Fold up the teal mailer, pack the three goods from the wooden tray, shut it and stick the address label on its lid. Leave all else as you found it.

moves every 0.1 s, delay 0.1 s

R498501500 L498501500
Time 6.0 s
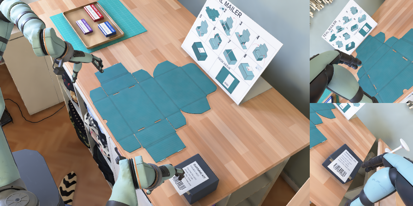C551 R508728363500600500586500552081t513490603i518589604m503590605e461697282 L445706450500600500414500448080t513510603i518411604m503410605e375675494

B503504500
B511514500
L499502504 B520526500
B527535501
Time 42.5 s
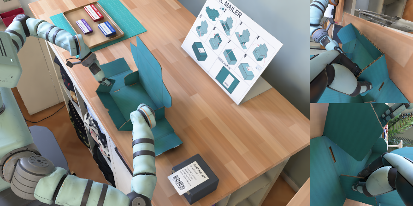C551 R499766453550581530449500586000t513534604i516544604m503543605e487740347 L454761491538590521451500587000t513469604i517459605m504459604e365727538

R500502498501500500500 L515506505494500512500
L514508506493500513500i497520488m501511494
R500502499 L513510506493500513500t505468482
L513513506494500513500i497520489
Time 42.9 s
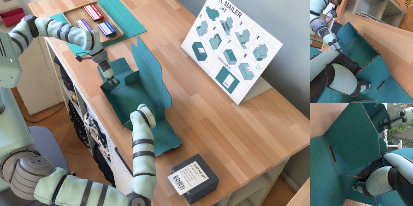C551 R499766452550581530449500586000t513534604i516543604m503543605e487740347 L459762493522597512451500587000t512468604i518459605m503459605e372727536

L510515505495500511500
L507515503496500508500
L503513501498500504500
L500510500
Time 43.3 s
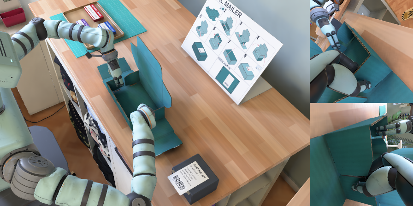C551 R499766453550581530449500586000t513534604i516543604m503543605e487740347 L463766495508600504452500587000t512468604i518459605m504458605e381729534

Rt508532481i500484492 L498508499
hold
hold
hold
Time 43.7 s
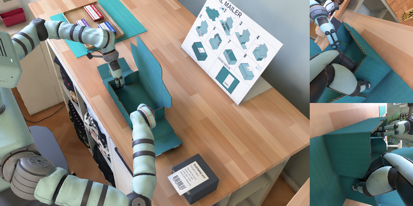C551 R499766453550581530449500586000t513534604i517544604m503543605e487740347 L463767495508600504451500587000t512468604i518459605m504458605e381729534

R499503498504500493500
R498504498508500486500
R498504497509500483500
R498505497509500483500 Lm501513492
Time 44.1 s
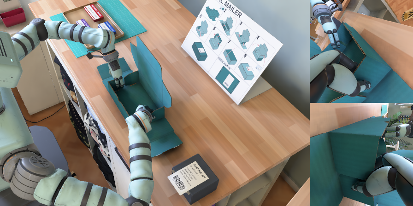C551 R499766453563569537449501586000t513534604i518544604m503543605e484746344 L463767495508600504451500587000t512468604i518459605m504458605e380729534

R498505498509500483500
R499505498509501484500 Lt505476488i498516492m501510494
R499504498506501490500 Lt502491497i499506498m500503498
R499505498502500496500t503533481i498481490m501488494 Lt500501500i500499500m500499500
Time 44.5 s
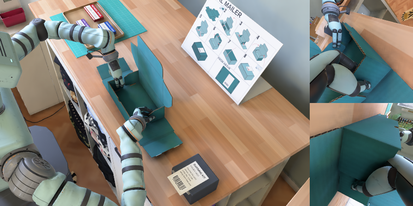C551 R499765453574552543450501586000t515534604i518544604m503543605e480754341 L463767495508600504451500587000t512468604i518458605m502458605e380729534

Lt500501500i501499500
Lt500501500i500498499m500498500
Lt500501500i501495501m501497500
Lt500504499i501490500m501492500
